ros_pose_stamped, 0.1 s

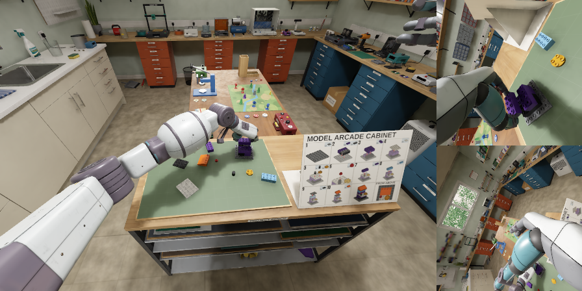R 519 -418 617, 72 69 -12, 61 -70 -38, 119, tips 21 -14 152, 30 130 154, 6 130 155. L 792 -190 85, 49 -8 -87, 15 99 -1, 36, tips 21 -20 153, 22 -97 154, 8 -56 79. Camera 141 -7 670, 72 -5 -69, -7 -100 0
right_pose: {position: {x: 0.5195, y: -0.4180, z: 0.6168}, orientation: {x: -0.735, y: -0.138, z: -0.556, w: 0.363}}
right_gripper: {position: 0.1190}
right_thumb: {thumb_x: 0.0213, thumb_y: -0.0136, thumb_z: 0.1519}
right_index: {index_x: 0.0300, index_y: 0.1296, index_z: 0.1536}
right_middle: {middle_x: 0.0057, middle_y: 0.1302, middle_z: 0.1545}
left_pose: {position: {x: 0.7919, y: -0.1895, z: 0.0847}, orientation: {x: 0.070, y: 0.965, z: -0.022, w: 0.253}}
left_gripper: {position: 0.0361}
left_thumb: {thumb_x: 0.0213, thumb_y: -0.0196, thumb_z: 0.1529}
left_index: {index_x: 0.0223, index_y: -0.0967, index_z: 0.1545}
left_middle: {middle_x: 0.0085, middle_y: -0.0556, middle_z: 0.0790}

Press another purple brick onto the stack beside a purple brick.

right_pose: {position: {x: 0.5193, y: -0.4171, z: 0.6171}, orientation: {x: -0.735, y: -0.139, z: -0.556, w: 0.363}}
left_pose: {position: {x: 0.7920, y: -0.1919, z: 0.0744}, orientation: {x: 0.072, y: 0.964, z: -0.027, w: 0.255}}
left_gripper: {position: 0.0210}
left_thumb: {thumb_x: 0.0241, thumb_y: -0.0540, thumb_z: 0.1448}
left_index: {index_x: 0.0267, index_y: -0.0625, index_z: 0.1464}
left_middle: {middle_x: 0.0085, middle_y: -0.0548, middle_z: 0.0796}
